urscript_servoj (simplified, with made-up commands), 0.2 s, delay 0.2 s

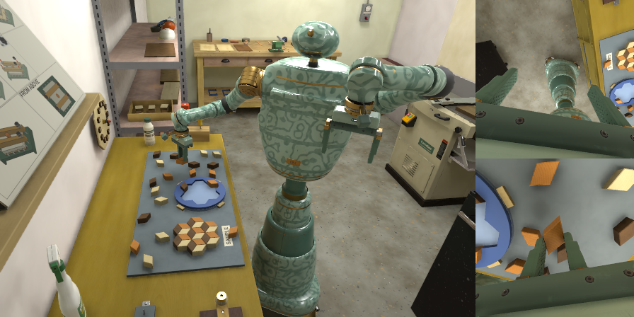R joints -42 31 48 116 89 -117 42, 130 -544 102, 0 -1 -100, -40 -92 0, 29. L joints 129 32 -110 80 161 -120 86, 481 200 502, 0 0 -100, 0 -100 0, 110. Torso joints 480. Base. Camera 1299 205 935, -80 -31 -52, -39 92 4
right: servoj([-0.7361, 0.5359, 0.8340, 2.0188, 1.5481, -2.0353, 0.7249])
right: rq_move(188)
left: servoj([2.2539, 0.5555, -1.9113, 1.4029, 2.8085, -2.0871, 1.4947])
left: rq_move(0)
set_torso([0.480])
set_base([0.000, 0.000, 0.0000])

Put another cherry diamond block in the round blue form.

right: servoj([-0.5672, 0.6375, 0.5288, 2.1278, 1.5321, -2.1193, 1.5416])
right: rq_move(205)
left: servoj([2.2531, 0.5567, -1.9110, 1.4042, 2.8073, -2.0859, 1.4943])
set_base([0.000, 0.000, -0.0003])
